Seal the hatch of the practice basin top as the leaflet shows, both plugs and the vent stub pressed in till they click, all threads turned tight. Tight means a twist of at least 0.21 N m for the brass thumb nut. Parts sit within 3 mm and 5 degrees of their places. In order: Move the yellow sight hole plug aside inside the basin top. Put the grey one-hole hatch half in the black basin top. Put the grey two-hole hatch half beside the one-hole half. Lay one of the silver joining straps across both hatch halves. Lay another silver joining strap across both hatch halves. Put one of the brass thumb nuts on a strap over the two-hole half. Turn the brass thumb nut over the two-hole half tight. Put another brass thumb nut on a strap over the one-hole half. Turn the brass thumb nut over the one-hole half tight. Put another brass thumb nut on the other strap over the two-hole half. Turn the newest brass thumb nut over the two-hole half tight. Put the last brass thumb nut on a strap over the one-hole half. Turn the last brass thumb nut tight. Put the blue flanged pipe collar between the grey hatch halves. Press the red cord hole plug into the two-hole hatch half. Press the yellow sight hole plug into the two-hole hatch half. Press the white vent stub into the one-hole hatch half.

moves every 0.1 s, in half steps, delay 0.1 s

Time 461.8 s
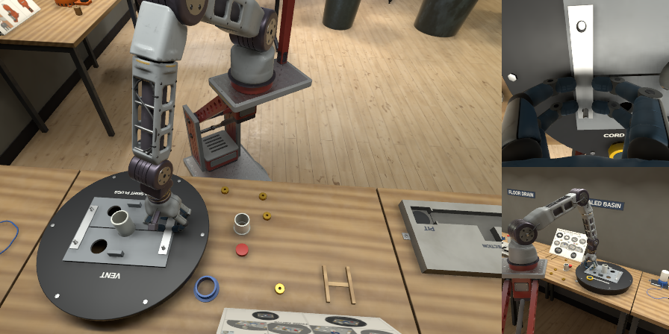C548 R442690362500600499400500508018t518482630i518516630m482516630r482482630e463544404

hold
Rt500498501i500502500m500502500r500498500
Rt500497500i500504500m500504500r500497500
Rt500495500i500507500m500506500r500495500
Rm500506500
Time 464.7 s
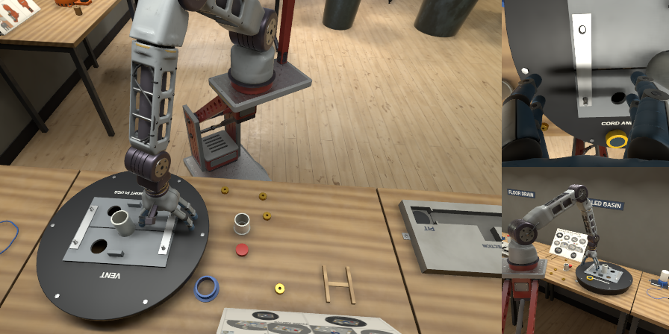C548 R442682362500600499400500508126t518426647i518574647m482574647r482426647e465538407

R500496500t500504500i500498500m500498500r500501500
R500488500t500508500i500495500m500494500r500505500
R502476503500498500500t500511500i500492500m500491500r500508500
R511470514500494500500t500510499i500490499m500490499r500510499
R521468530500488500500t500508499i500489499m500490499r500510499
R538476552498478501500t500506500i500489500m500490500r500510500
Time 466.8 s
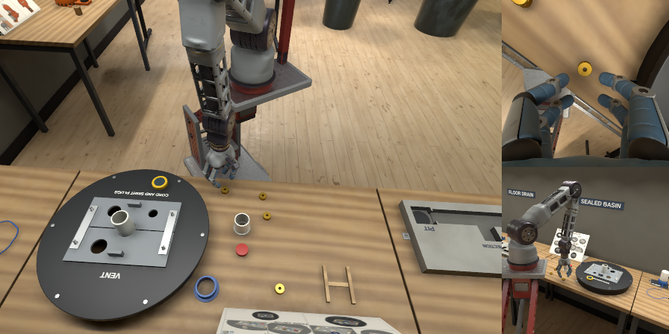C548 R478691409498600497424497435038t518470647i518525646m482525646r482476646e478534405

R500502500t500504499i500497499m500497499r500502499
R500512500502498499500t500503500i500501500m500501500r500499500
R499524498503498498500r500499500
R499536498505498496500
R499540498
R499538498502500499500
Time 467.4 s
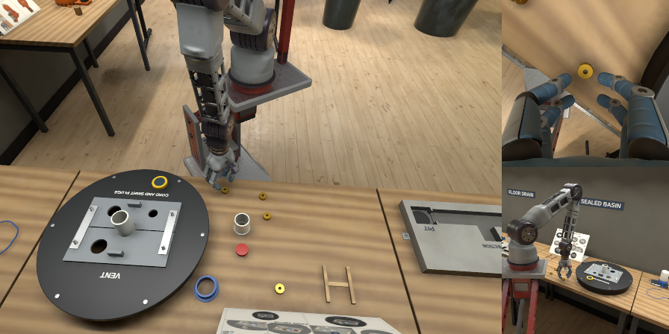C548 R478697409500600499425500434036t518474647i518526646m482526646r482475646e475540401

R499530498
R500522500
R500514500
hold
hold
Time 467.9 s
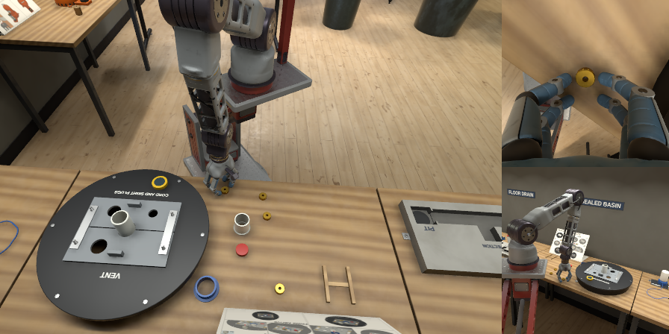C548 R478703409500600500425500434036t518474647i518526646m482526646r482475646e474546398

R500500500
hold
Rt500502500i500499500m500499500r500501500
Rt500505500i500496500m500496500r500505500
hold
Rt500505500i500496500m500496500r500505500
Rt500505500i500496500m500496500r500505500
Rt500505500i500496500m500496500r500504500
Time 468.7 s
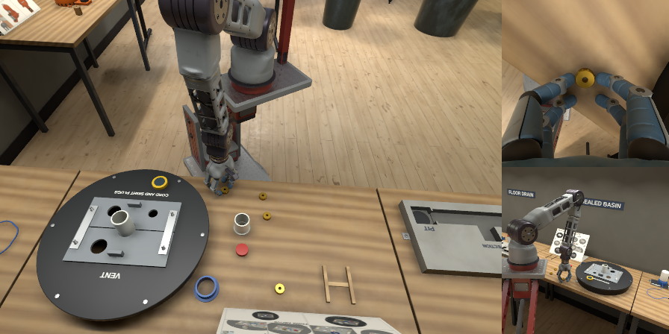C548 R478703409500600500425500434027t518479647i518522646m482522646r482480646e474546398

Rt500499500i500501500m500496500
Rt500503499i500496499m500497499r500503499
Rt500508497i500489497m500492497r500509497
Rt500513495i500483494m500487494r500514494
Ri500483494m500488495r500513495
Rt500513496i500482494m500491497r500509497
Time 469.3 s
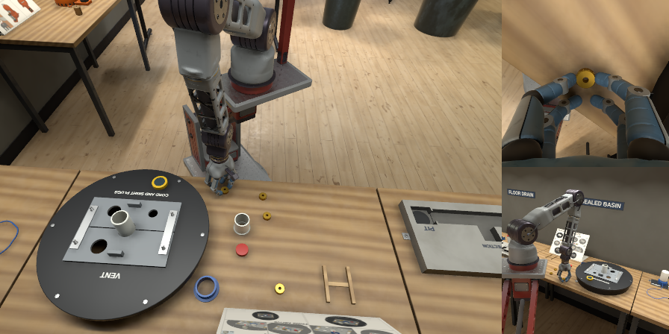C548 R478703409500600500425500434023t518482646i518520646m482510642r482492643e474546398

hold
Rt500508497i500487496m500501501r500499501
Rt500505498i500492498m500505502r500495502
R500498500i500493498m500506502r500494502
R499492498503498500500m500505502
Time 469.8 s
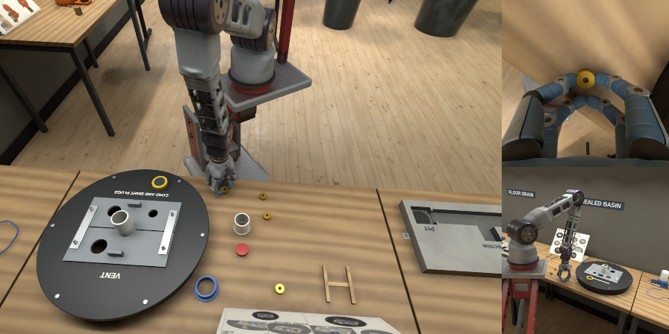C548 R478703409500600500425500434023t518481647i518521647m482511644r482491644e474546398

R496480498503494500500i500492498m500502501r500498501
R485464494500482500500
R470446488500468500500m500499500r500501500
R454428480500448500500i500491497
R443416473500432500500t500507498i500490497m500498499
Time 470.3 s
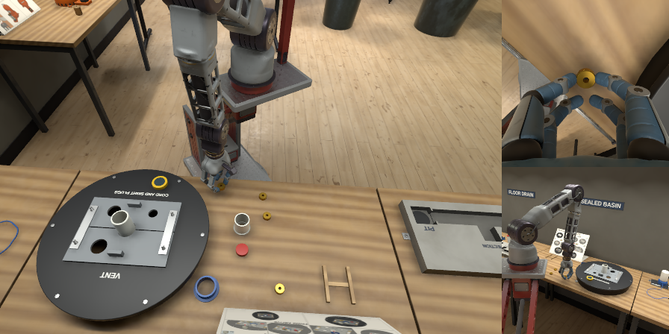C548 R472692406500600500441501419024t518481647i518521647m482512644r482489645e473534406

R431414470500422500500t500508498i500488496m500497499r500503499
R426420467501418502500t500510497i500486495m500495498r500505497
R416436464500416500500t500511496i500484494m500494498r500506497
R407452459500414500500m500495498r500505497
R396474454502414499500m500497499r500503499
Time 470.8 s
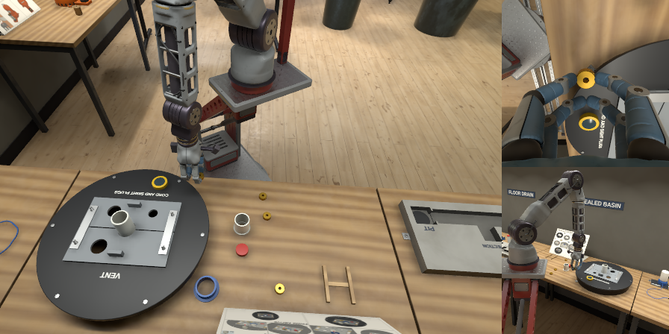C548 R452674398500600500509500400022t518482647i518520646m482508643r482494642e466520422

R391490451500412500500t500510496i500485495m500499499r500501499
R385502450500412500500
R385504450500410500500t500509497i500486496r500501500
R382506450501410502500t500510497i500485495m500499500
R382506450498408501500t500511496i500484494m500498499r500502499
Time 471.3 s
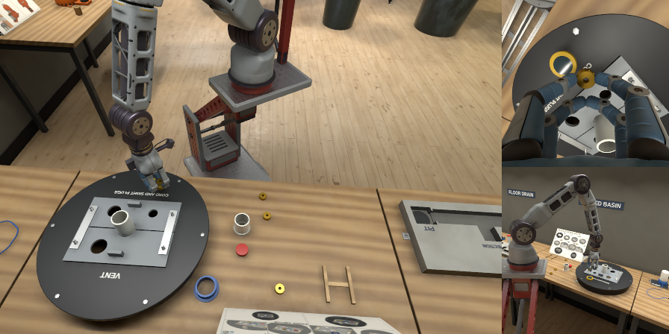C548 R423673386501600501577500436023t518482647i518520646m482508642r482494642e453528423

R384506449498406501500r500502499
R384506449500406500500t500510497i500486496m500499500r500501500
R387506449501408502500t500509497i500487496
R390508454498410501500m500500501r500500501
R408512460498422501500t500508497i500488496m500501500r500499500
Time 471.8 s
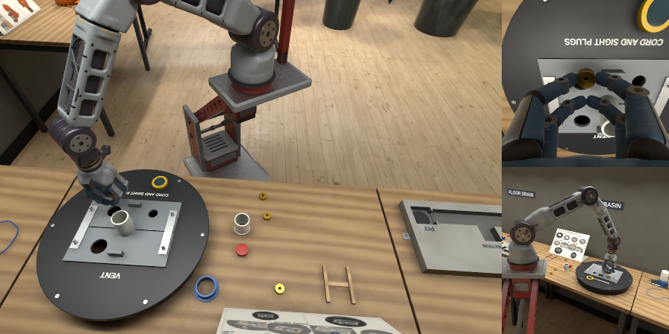C548 R394675374501600501599499512023t518482647i518521647m482508643r482494643e440544420

R427518468498440501500i500489497m500502501r500498501
R456520479498460501500t500506498i500490497m500503501r500497501
R476518488500478500500i500491497
R489512496t500505498i500492498m500503501r500497501
R496506498498498501500t500504498i500494498m500504501r500496501
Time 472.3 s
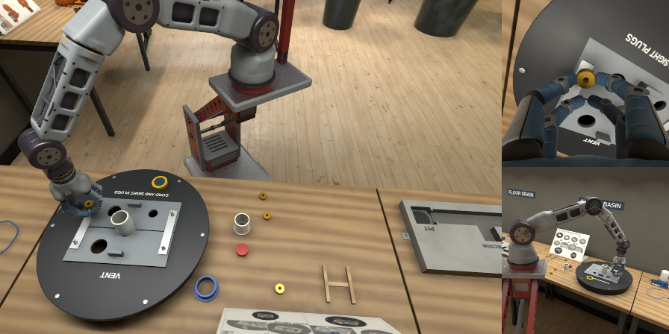C548 R382679369501600501590499543023t518481647i518521647m482511644r482491644e434555419

hold
Ri500493498
Rt500506498i500491497m500499499r500501499
hold
hold
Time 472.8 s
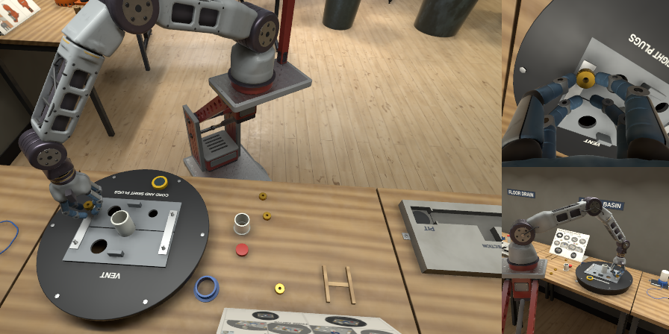C548 R382680370501600500590499543023t518481647i518521646m482513644r482489644e434554419

R500502500m500499500r500501500
R501506502
R501508502
R500510500
R498512501
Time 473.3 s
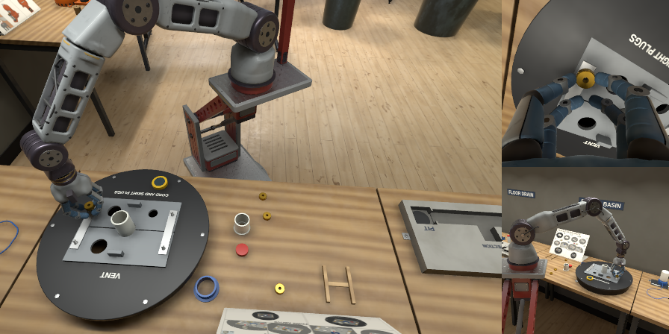C548 R382681370501600500590499543023t518481647i518521646m482512644r482490644e434555419

R500514500
R500512500
R499512498
hold
R500504500
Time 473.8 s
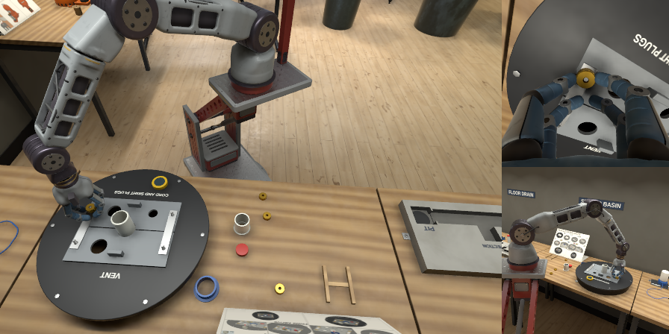C548 R382684370501600500590499543023t518482646i518521646m482512644r482490644e433558418

Rt500507498i500489497m500498500r500502500
Ri500488496m500497499r500503499
R500500500500506500500t500509497i500486495m500495498r500505498
R493500498500544500500t500510497i500484495m500494498r500505498
R488500497498590501500t500509497i500486496m500497499r500502499
R483500498498618501500t500505499i500491498m500504502r500496502
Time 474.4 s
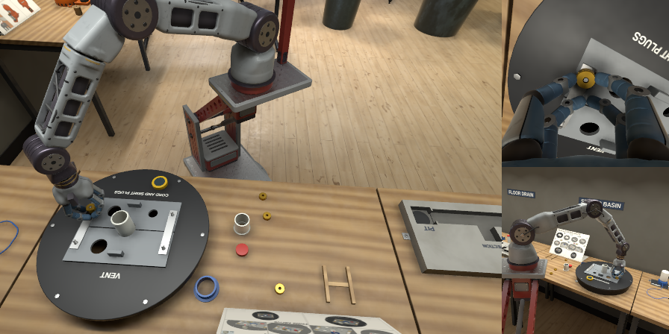C548 R381684370500600500597500525023t519482647i518521646m482508643r482494642e433558418

R481500502500624500500t500506498i500490497m500503501r500497501
R482500506500624500500t500508497i500489496m500502500r500499500
R485500510500624500500i500488496m500499499r500501499
R487500513498624501500t500509497i500486496m500497499r500503499
R488500514498624501500t500512496i500484494m500495498r500505498
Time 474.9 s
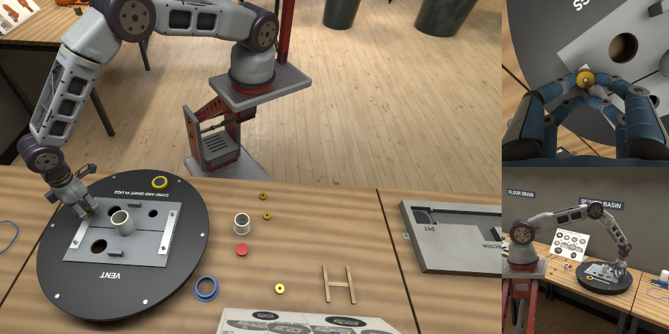C548 R377684371500600500567500426023t519481647i518520646m482510643r482492643e431559420

R492500516500624500500i500483494m500494498r500506498
R498500517500626500500m500496498
R502500519500626500500i500484495m500497499r500503499
R505500516498624501500t500511496i500486495m500498499r500502499
R510500515498624501500m500499500r500501500
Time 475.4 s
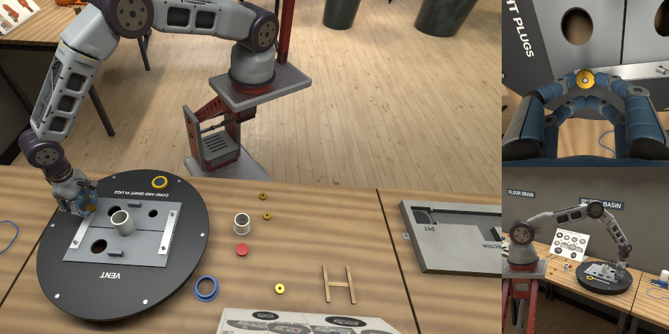C548 R377684376500600500464500407022t519481647i518520646m482507642r482494642e430557422

R513500513498624501500t500510497i500487496m500501500r500499500
R515500509500626500500i500488496
R518498506500626500500t500509497
R518500504500624500500i500489496
R517500499498624501500
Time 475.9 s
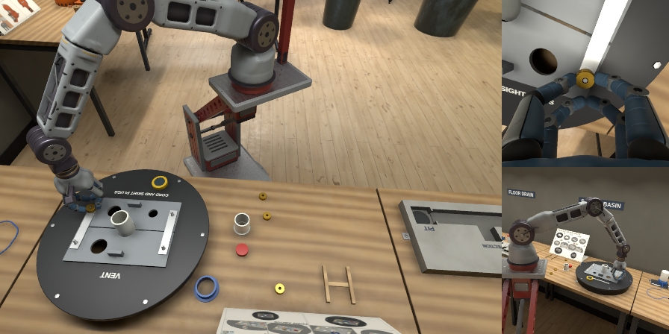C548 R380684378500600501401500489023t518481647i518520646m482509643r482493642e431554422

R518500494498624501500
R515498490500626500500
R513498487500626500500
R510498484498624501500i500486496m500499500r500501500
R506498482498624501500
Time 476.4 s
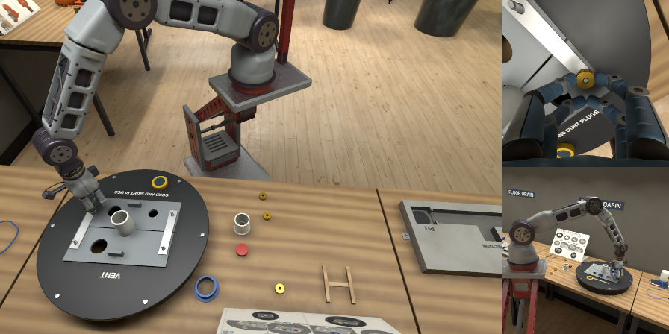C548 R384684376500600501445499584023t518482647i518520646m482509643r482493642e433553420

R504498482498624501500
R499500483500624500500
R496500482500620500500t500506498i500490497m500501500r500499500
R496500488500582500500t500502499i500496499m500501500r500499500
R499500496498536501500t500499500i500501500
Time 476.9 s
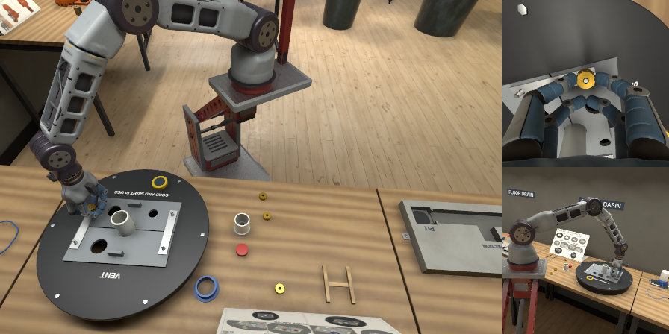C548 R384684372500600501546499589023t518482647i518521647m482509643r482493643e434555419

hold
R502500499500500500500t500499500i500501500m500501500r500499500
hold
R500500500t500497499i500502499m500503500r500497500
Rt500495500i500505500m500509502r500491502
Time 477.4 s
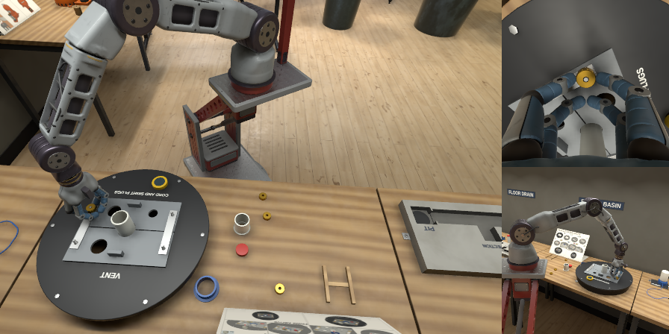C548 R384684371500600501552500585027t518480647i518523647m482510643r482492643e434555418

Rt500496500i500504500m500511503r500488503
Rt500498500i500502500m500510503r500488503
R500500500500494500500i500499500m500507502r500492502
R502498506500456500500i500498500r500495501
R505498513500410500500r500497501
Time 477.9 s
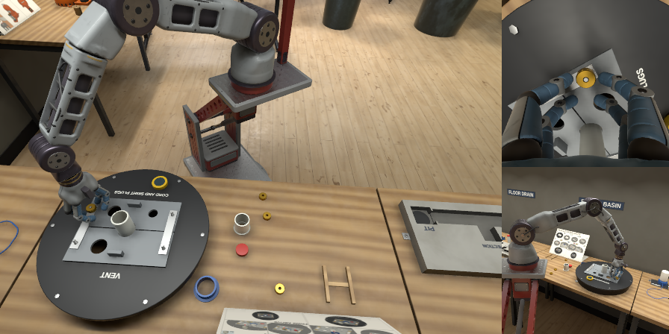C548 R384684371500600501549500587034t518476647i518526647m482522646r482479646e434555419

R502496519500382500500
R500498520502374499500m500501500
R496498518502374499500
R492500516500374500500
R488500514500374500500
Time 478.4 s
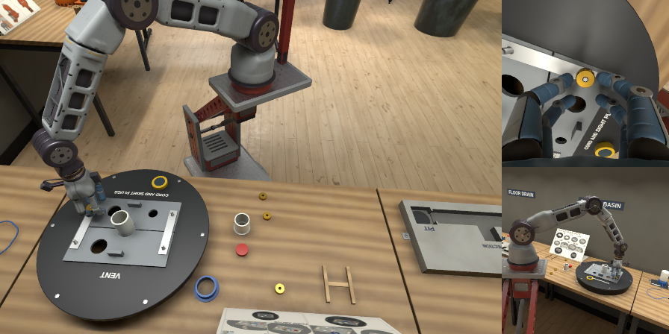C548 R384683376500600501450499586033t518476647i518524647m482523646r482477647e433553421

R484500512500374500500
R483500508502374499500
R481500505502374499500
R482500499500374500500
R482500496500374500500
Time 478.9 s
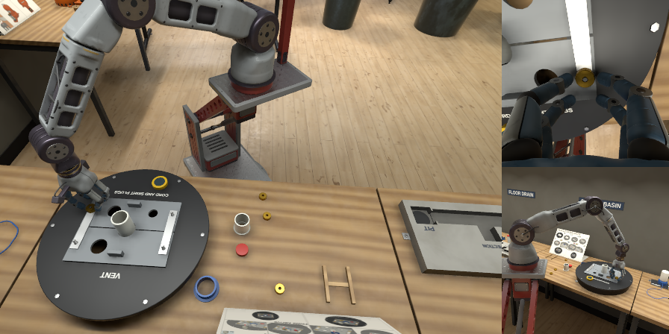C548 R380683378500600501400500493033t518476646i518524647m482524646r482477647e431554422

R483500491500376500500
R486500488502376499500
R489500486500374500500
R492500483500374500500
R495500481500374500500
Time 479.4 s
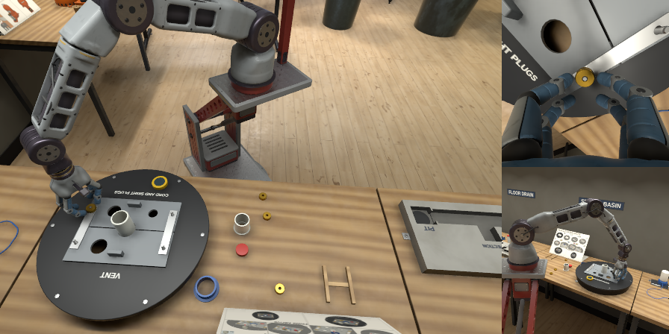C548 R376683376500600500461500408033t518476647i518524647m482524646r482477647e430557422

R500502480500374500500
R505500481500374500500
R509500483501374502500
R512500486501374502500
R514500489502376499500
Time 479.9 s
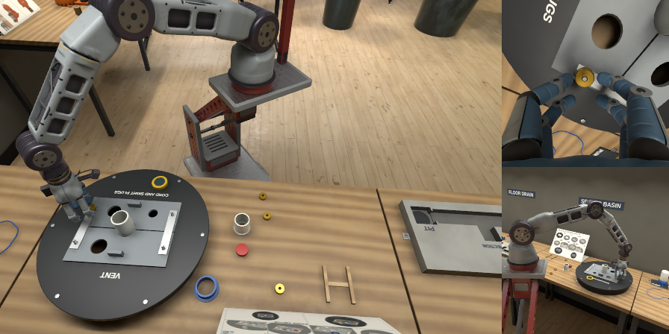C548 R377683371499600500566500424032t518476647i518524647m482524646r482477647e431559419

R517500492502376499500
R518502494500374500500
R519502498500374500500
R518504504502380499500t500501500i500498500m500499500r500502500
R511502504500418500500t500505500i500494500m500496500r500505500
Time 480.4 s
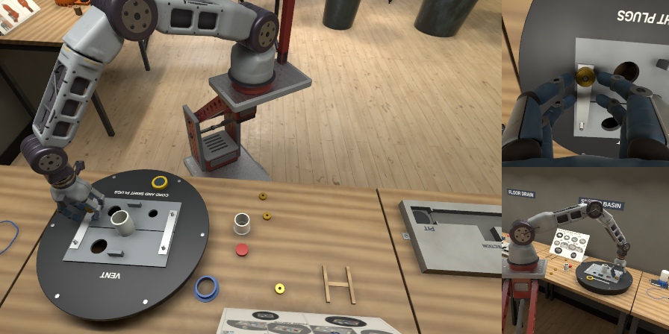C548 R382684369500600500597500524032t518476647i518524647m482524646r482477647e433557418

R505502503500464500500
Rt500505500i500494500m500496500r500505500
Rt500501500i500500499m500496500
Rt500504498i500492497m500495498r500505498
Rt500509497i500486495m500490496r500511496
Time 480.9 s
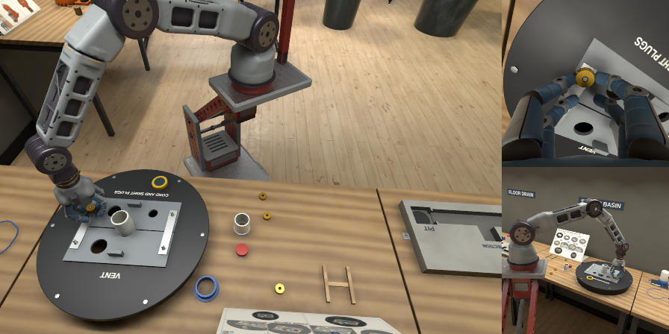C548 R383684370500600500588500548026t518480647i518521647m482518646r482483647e433557418

Rt500512495i500481493m500486494r500515493
Rm500489496r500512495
Rt500512496i500481494m500493498
hold
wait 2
R492500496500550500500
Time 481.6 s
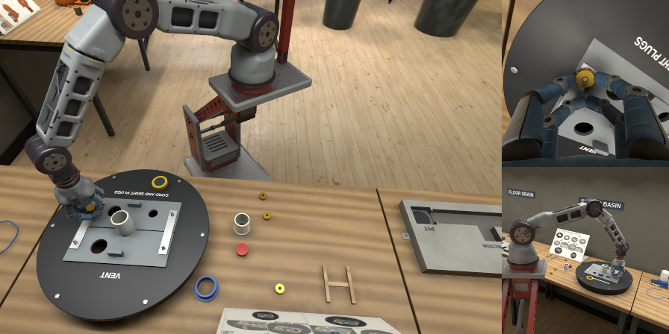C548 R383684370500600500588500548023t518481646i518519647m482507642r482494642e433557418

R484500495500598500500
R480500498498624501500
R481500502498624501500
R482500506500626500500
R485500510500626500500
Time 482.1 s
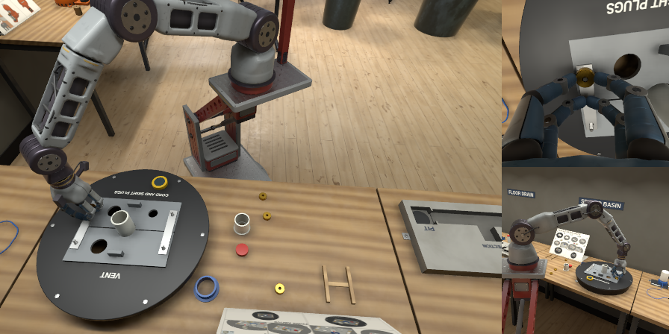C548 R379684370500600500593500464022t518481646i518519647m482507642r482494642e431559419

R487500513500626500500
R490500516498626501500
R494500518498626501500
R498500520500626500500
R502500519500626500500
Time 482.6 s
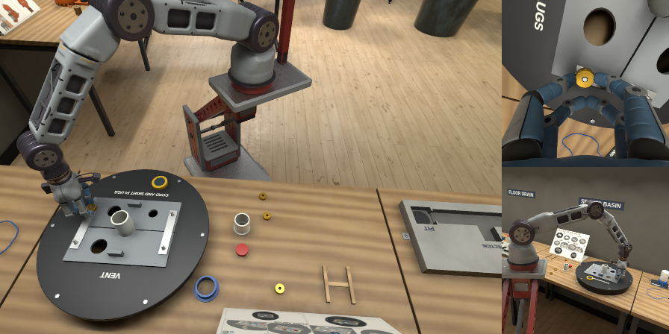C548 R376684373499600500509500400022t518481647i518519647m482507642r482494642e430558421

R506500518500626500500
R510500515500624500500
R513500513500624500500
R516500510498626501500
R518500506498626501500
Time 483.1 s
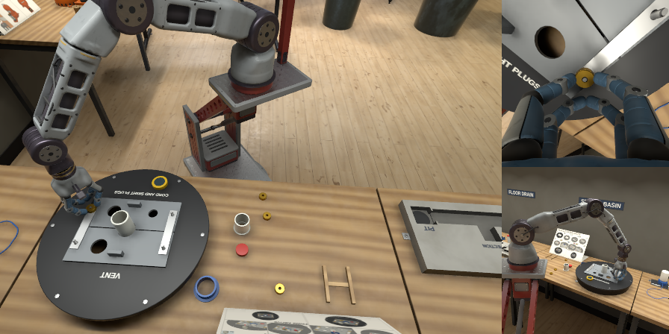C548 R378684378500600501415500447022t518481647i518519647m482507642r482494642e431555422

R520500502500626500500
R519500498500626500500
R518500494500626500500
R517500489498626501500
R515500486498626501500
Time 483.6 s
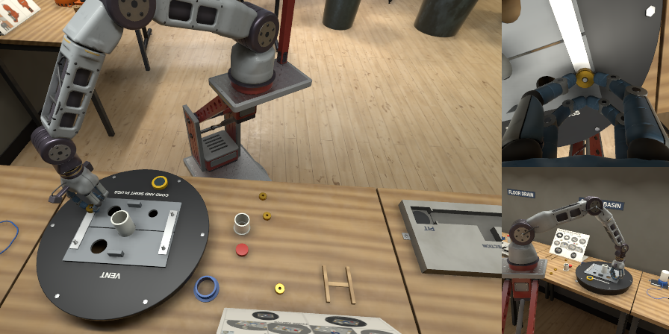C548 R383684378500600501415499553022t518481646i518519647m482507642r482494642e433553421

R510500484498626501500
R506500482500626500500
R504500479500624500500i499483493m500497499r500503499
R500500480498624501500
R496500482498618501500t500508497i499487495m500498499r500502499
